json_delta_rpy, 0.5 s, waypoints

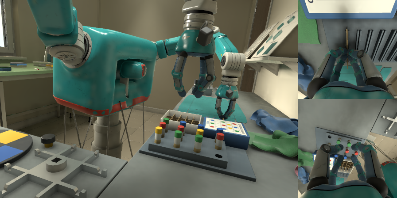R 415 -248 186, 0 0 -100, -92 39 0, 31, tips 0 -22 123, 22 0 123, 0 22 123, -22 0 123. L 478 121 48, 0 2 -100, -61 -79 -1, 4, tips 0 8 124, 9 0 124, 0 -9 124, -9 0 124. Base. Camera 508 -655 250, -42 88 -22, 89 44 8

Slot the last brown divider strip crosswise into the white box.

{"right": {"position": {"x": 0.0, "y": 0.1, "z": -0.1}, "grip": 0.25, "thumb": {"thumb_x": 0.0, "thumb_y": -0.3, "thumb_z": -0.3}, "index": {"index_x": -0.7, "index_y": 0.0, "index_z": -0.6}, "middle": {"middle_x": 0.0, "middle_y": -0.2, "middle_z": -0.7}, "ring": {"ring_x": 0.7, "ring_y": 0.0, "ring_z": -0.6}}, "left": {"position": {"x": -1.9, "y": -1.6, "z": 38.5}, "grip": 0.00, "thumb": {"thumb_x": 0.0, "thumb_y": -16.0, "thumb_z": -9.9}, "index": {"index_x": -20.2, "index_y": 0.0, "index_z": -13.9}, "middle": {"middle_x": 0.0, "middle_y": 21.4, "middle_z": -14.5}, "ring": {"ring_x": 20.1, "ring_y": 0.0, "ring_z": -14.2}}, "base": {"forward": 0.2, "left": 0.0, "turn_left": 0.0}}
